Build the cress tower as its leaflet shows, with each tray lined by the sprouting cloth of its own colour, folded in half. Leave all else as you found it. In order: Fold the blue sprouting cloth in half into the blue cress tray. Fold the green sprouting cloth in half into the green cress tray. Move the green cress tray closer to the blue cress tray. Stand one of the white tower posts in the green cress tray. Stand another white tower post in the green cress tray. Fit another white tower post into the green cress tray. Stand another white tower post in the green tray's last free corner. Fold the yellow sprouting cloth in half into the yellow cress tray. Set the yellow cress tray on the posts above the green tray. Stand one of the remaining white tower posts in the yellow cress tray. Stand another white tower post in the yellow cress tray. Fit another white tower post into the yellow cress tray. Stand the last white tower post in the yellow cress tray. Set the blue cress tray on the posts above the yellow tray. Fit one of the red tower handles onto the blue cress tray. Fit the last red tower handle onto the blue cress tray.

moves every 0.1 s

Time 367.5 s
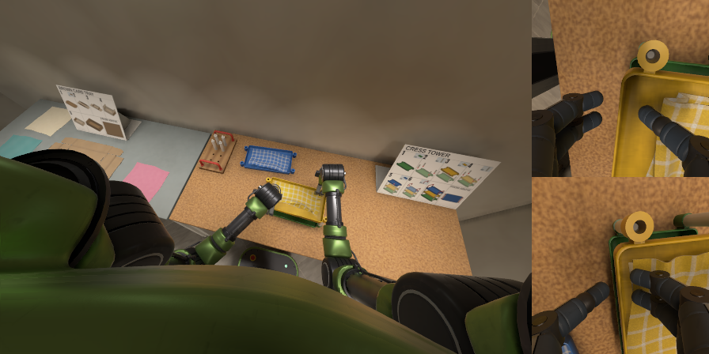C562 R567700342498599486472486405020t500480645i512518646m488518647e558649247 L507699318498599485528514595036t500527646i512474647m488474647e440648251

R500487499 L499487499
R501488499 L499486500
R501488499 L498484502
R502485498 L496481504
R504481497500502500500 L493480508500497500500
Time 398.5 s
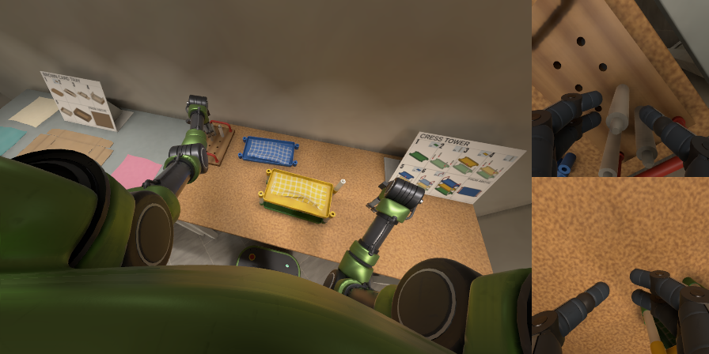C563 R615677311500600500427500432020t500480645i512518646m488518647e559655233 L418695422504600493448508585037t500528645i512474647m488474647e439622327

Li500505500m500505500
Lt500496500i500505500m500505500
Lt500496500i500505500m500505500
Lt500496500i500505500m500505500
Lt500496500i500505500m500505500
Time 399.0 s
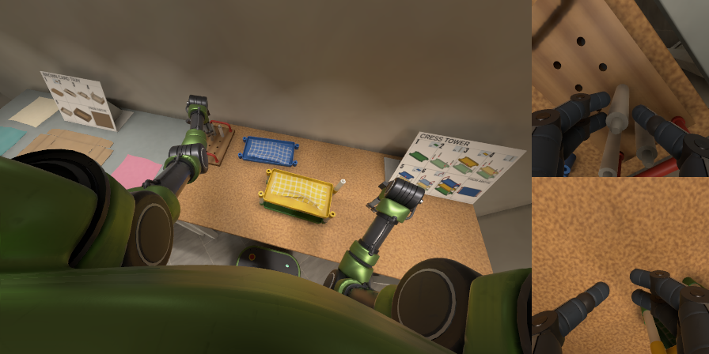C563 R615677311500600500427500432020t500480645i512518646m488518647e559655233 L418695422504600494448508585021t500520645i512482647m488482647e439622327

Lt500496500i500505500m500505500
Lt500496500i500505500m500505500
Lt500496500i500505500m500506500
Lt500501500i500505500m500501500
Lt500494498i500504498m500505498
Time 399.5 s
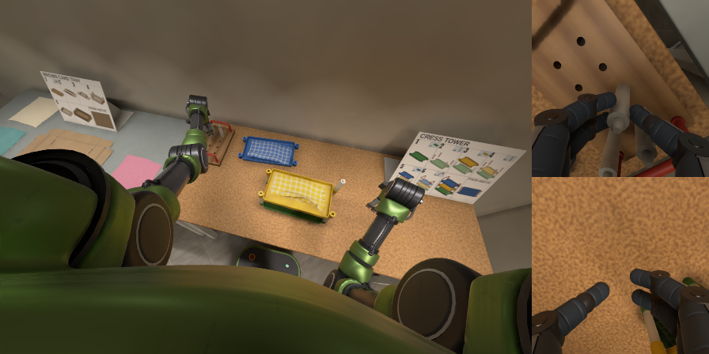C563 R615677311500600500427500432020t500480645i512518646m488518647e559655233 L418695423504600494448508585013t500517646i512487647m488487647e439622327

Lt500482491i500513494m500514493
Lt500471484i500520490m500522489
Lt500477489i500516493m500518492
Lt500479490m500518492
hold
Li500516493
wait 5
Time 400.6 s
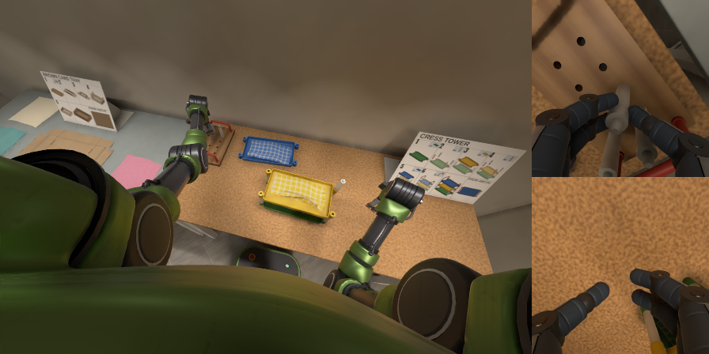C563 R615677311500600500427500432020t500480645i512518646m488518647e559655233 L418695422504600493448508585008t500514644i512490646m488488646e439622327

hold
L500496498
L500493498
L500491498
L500491498
L500491499
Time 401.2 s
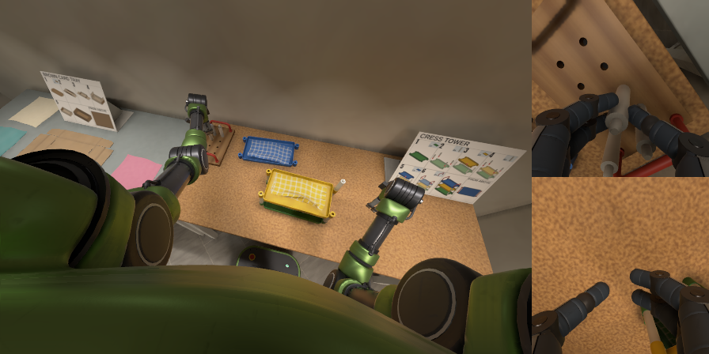C563 R615677311500600500427500432020t500480645i512518646m488518647e559655233 L418693422504600494448508585008t500514644i512490646m488488646e439623326

L500490499
L500490499
L501490499
L501489498
L501487498
